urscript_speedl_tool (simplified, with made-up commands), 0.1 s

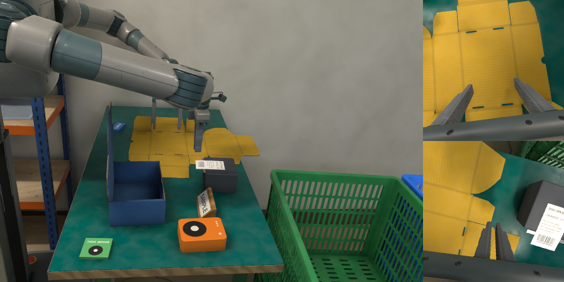R 2 616 1236, 1 100 2, 23 2 -97, 10. L -139 642 1469, 3 96 -29, -99 -1 -15, 97. Base. Camera 695, 4 43 90, 100 -9 0

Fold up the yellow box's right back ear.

right: speedl(in_tool([0.016, 0.013, 0.101, 0.01, -0.07, 0.08]), a=5)
right: rq_move(255)
left: speedl(in_tool([-0.015, -0.005, 0.069, 0.00, 0.00, 0.00]), a=5)
left: rq_move(57)
set_base([0.000, 0.000, 0.00])
